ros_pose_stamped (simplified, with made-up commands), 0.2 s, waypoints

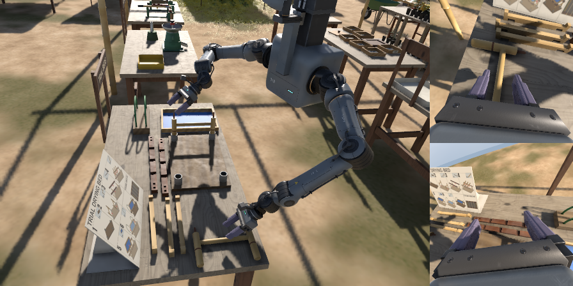R 544 -260 321, 82 0 -57, 0 -100 0, 94. L 572 366 76, 68 -24 -70, -32 -95 1, 50. Base. Camera 1066 1016 1079, -43 -70 -58, -87 48 6
right_pose: {position: {x: 0.5443, y: -0.2597, z: 0.3206}, orientation: {x: -0.887, y: 0.000, z: -0.462, w: 0.000}}
right_gripper: {position: 0.0940}
left_pose: {position: {x: 0.5720, y: 0.3658, z: 0.0763}, orientation: {x: 0.909, y: -0.150, z: 0.384, w: 0.067}}
left_gripper: {position: 0.0501}
base: {forward: 0.0000, left: 0.0000, turn_left: 0.000}

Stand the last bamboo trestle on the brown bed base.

right_pose: {position: {x: 0.5445, y: -0.2602, z: 0.3206}, orientation: {x: -0.887, y: 0.000, z: -0.462, w: 0.000}}
left_pose: {position: {x: 0.5803, y: 0.3620, z: 0.0562}, orientation: {x: 0.907, y: -0.151, z: 0.387, w: 0.065}}
